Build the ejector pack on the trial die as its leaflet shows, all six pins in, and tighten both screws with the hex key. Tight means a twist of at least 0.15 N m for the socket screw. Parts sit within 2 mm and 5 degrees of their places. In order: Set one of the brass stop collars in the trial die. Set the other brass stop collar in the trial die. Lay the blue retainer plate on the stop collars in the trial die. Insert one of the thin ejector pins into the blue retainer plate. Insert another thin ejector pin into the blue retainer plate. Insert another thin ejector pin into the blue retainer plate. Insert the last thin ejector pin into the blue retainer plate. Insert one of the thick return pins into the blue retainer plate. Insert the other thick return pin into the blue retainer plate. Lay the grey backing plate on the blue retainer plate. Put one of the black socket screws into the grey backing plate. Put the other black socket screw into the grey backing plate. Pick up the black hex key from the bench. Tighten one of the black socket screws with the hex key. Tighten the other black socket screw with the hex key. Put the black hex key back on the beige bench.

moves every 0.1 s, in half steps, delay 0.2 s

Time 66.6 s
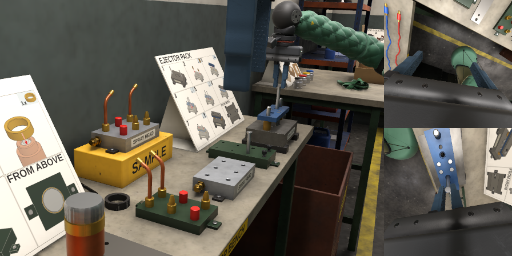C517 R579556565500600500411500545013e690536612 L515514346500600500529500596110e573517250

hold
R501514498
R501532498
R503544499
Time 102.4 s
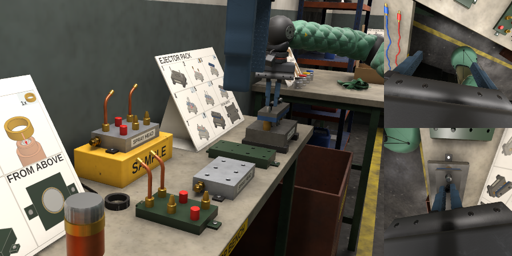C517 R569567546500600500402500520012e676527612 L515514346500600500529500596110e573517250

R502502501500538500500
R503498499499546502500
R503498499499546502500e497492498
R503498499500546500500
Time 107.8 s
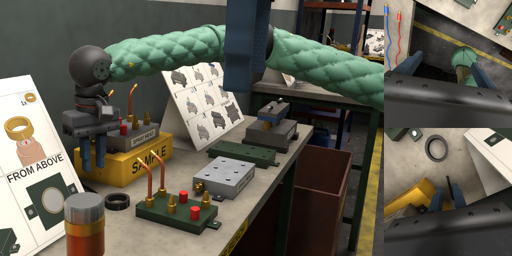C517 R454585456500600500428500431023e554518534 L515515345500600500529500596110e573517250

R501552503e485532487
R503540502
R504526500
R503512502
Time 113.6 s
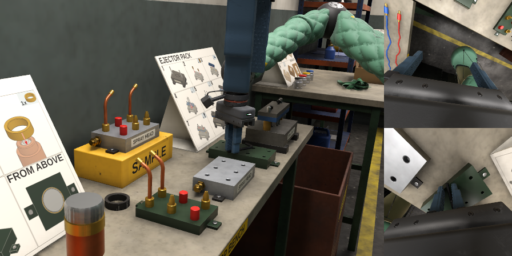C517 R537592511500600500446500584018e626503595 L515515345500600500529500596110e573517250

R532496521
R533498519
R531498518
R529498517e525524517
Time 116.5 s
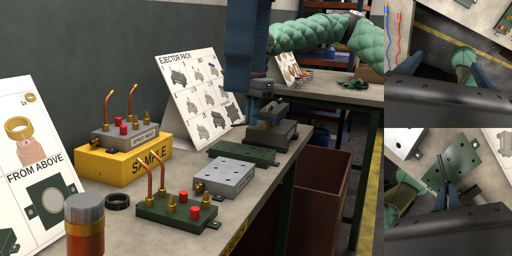C517 R551572520501600493447506585006e648509604 L515514345500600500529500596110e573517250

R526470538463506492500
R526476538465506493500
R526482536465506493500
R526486536465506493500
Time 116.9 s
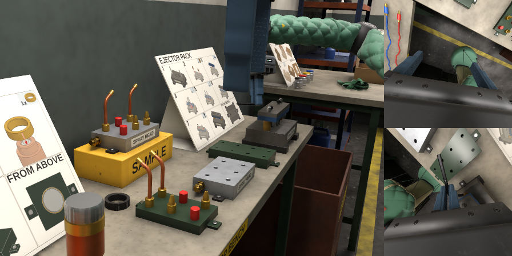C517 R555562528506594467451531582006e661519609 L515514346500600500529500596110e573517250

R526490538463506492500
R525492537463504492500
R525492537463504492500e536534505
R525492537465506493500
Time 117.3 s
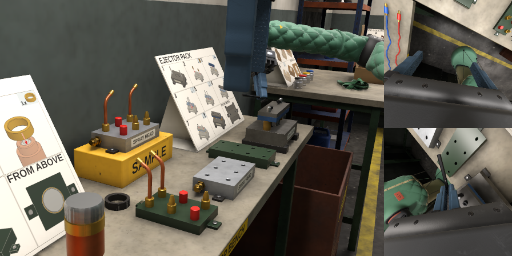C517 R560559536509582444457554572006e673530612 L515514346500600500529500596110e573517250

R525488537465506493500
R525490540463506492500
R525490540463506492500
R524490539465506493500
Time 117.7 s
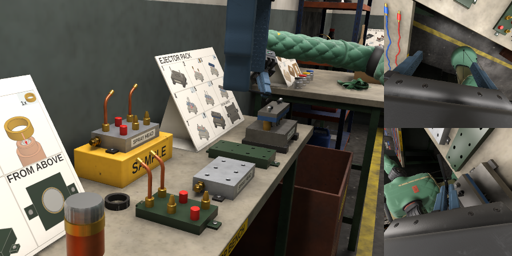C517 R565558545510564424463574557006e682538613 L515514346500600500529500596110e573517250

R524490539465504493500
R523490541463506492500
R524488539465506493500
R523488541465506493500
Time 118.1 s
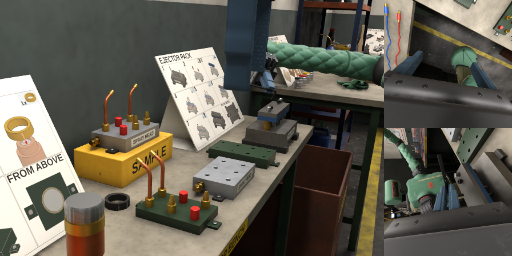C517 R570556554509541409470588536006e690546613 L515514346500600500529500596110e573517250

R524488542465506493500
R523492541465504493500
R518504529472502496500
R511514518481502496500
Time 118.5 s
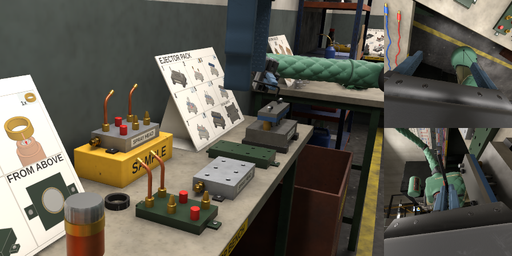C517 R574554563506515401476596513006e697552612 L515514346500600500529500596110e573517250

R505510507
hold
R502496497
hold
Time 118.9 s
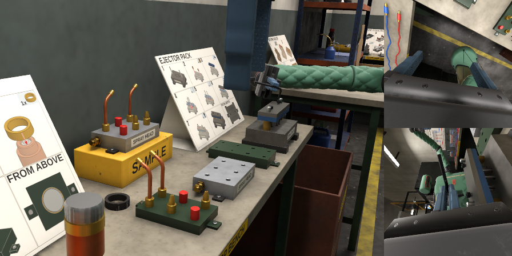C517 R576556568505500400479598499006e700554612 L515514346500600500529500596110e573517250

hold
hold
R502496497
R501496494
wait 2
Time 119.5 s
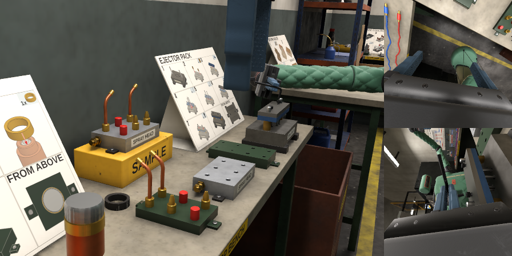C517 R576556568505501400479598499006e700554612 L515514346500600500529500596110e573517250

R501496498
hold
R501498498
R501504498497500501500
R501508498
R501508498
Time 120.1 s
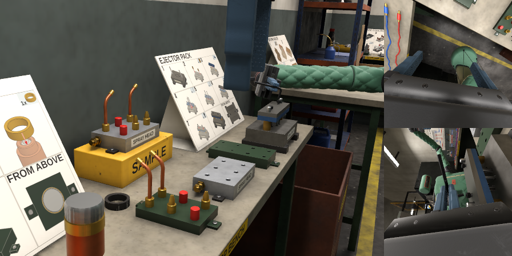C517 R576556568505500400479598499006e699554612 L515514346500600500529500596110e573517250

R504504498
hold
R506502497
R506502497501500498500
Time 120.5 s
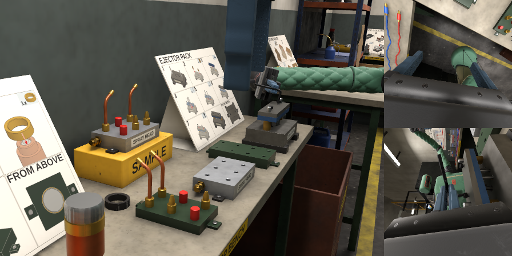C517 R576558568505499400479598498006e699554612 L515514346500600500529500596110e573517250

R504504498502500492500
R498506499502500480500
R494508499503500474500
R494510499503500474500
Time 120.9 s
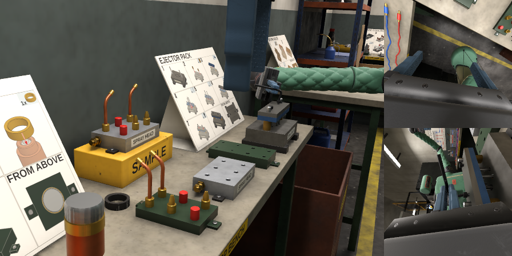C517 R576558567505499400483599498006e700554612 L515514346500600500529500596110e573517250

R495510497503500479500
hold
hold
R503506499
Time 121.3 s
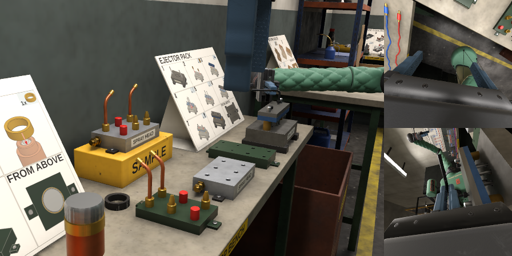C517 R575559567505498400500600498006e698554612 L515514346500600500529500596110e573517250

hold
R503502499
R503494499502500504500
R504488500503500511500
R505484499502500520500
R508484498499500525500
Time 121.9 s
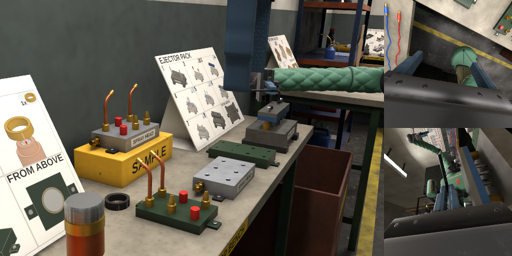C517 R575559567505499400500600499006e698554612 L515514346500600500529500596110e573517250

R506484497499500525500
R505488499498500520500
hold
hold
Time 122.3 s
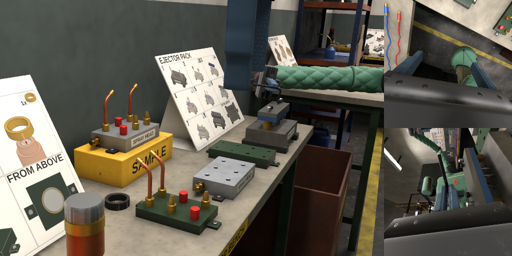C517 R576556568505500400483599499006e699554612 L515514346500600500529500596110e573517250

hold
R503504495497498501500
R502510492493498500500
R501508494493498500500
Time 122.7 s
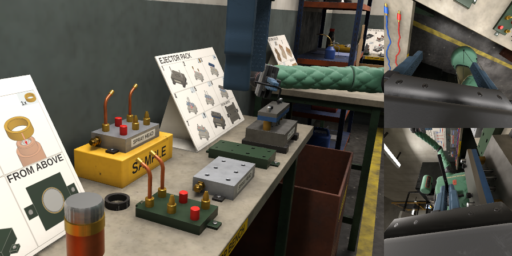C517 R576556568505499400480598498006e700554612 L515514346500600500529500596110e573517250

R502504497
R504502498
R506502497
R508504498501500498500
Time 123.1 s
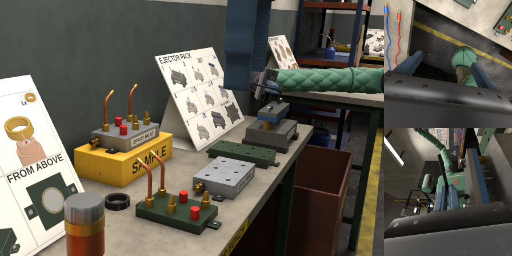C517 R576558567506495400479598494006e699554612 L515514346500600500529500596110e573517250

R505506499503500495500
R501508498504500486500
R497510498504500477500
R494512499503498474500
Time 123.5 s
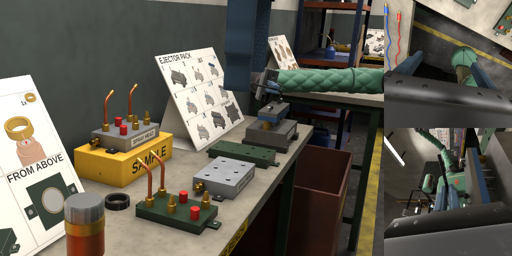C517 R577558567506494400481598493006e700554612 L515514346500600500529500596110e573517250

R496512500503498479500
R498512499504500486500
hold
hold
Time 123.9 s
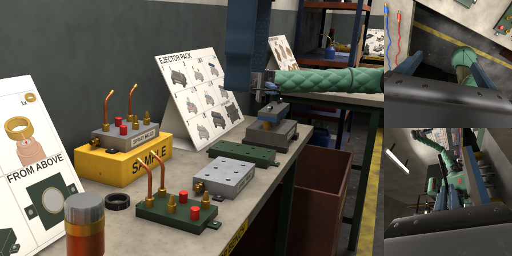C517 R575559567505494400498600494006e698554612 L515514346500600500529500596110e573517250

hold
R504500500504500505500
R504492500503500506500
R505486503503500515500
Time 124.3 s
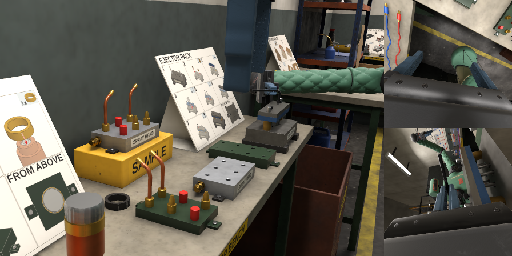C517 R575559567505494400501600494006e698554612 L515514346500600500529500596110e573517250

R506484501500500523500
R507486500498500527500
R505486499500500523500
R504490498501500514500
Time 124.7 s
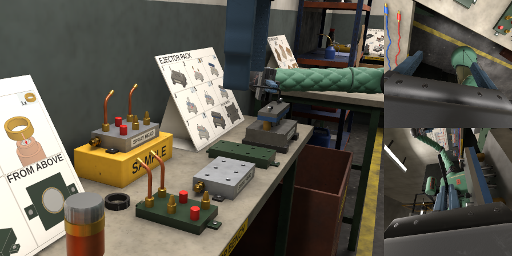C517 R576557567505495400488599495006e699554612 L515514346500600500529500596110e573517250

hold
hold
R503496499
hold
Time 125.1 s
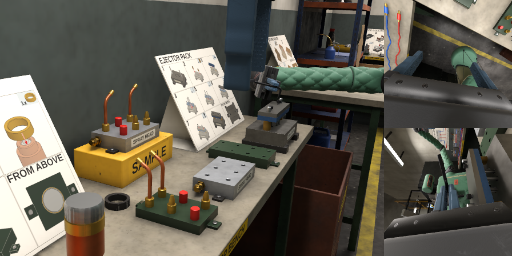C517 R576556567506495400480598494006e699554612 L515514346500600500529500596110e573517250

hold
R502504501493498500500
R501510503488498500500
R502510501491498499500
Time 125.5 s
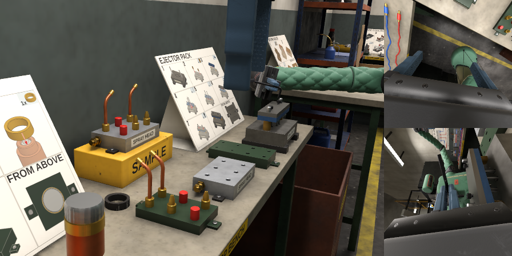C517 R576556568506495400480598494006e699554612 L515514346500600500529500596110e573517250

hold
R505502496
R506502497
R507504500
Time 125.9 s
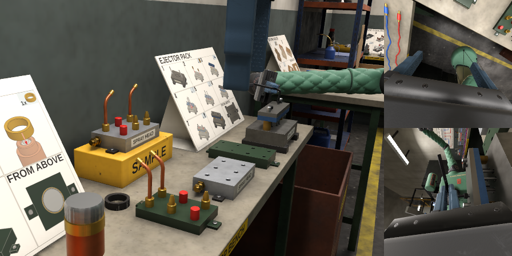C517 R576558568507489401480597488006e698554612 L515514346500600500529500596110e573517250

R505504499502500497500
R501508498502500485500
R496510500502498476500
R495512501503498474500
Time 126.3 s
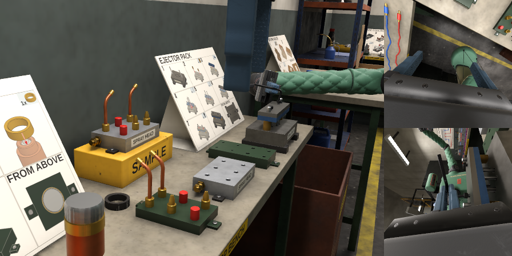C517 R577558568506489401482598488006e699555612 L515514346500600500529500596110e573517250

R496512500504500477500
R499510502
hold
R503508502504498500500
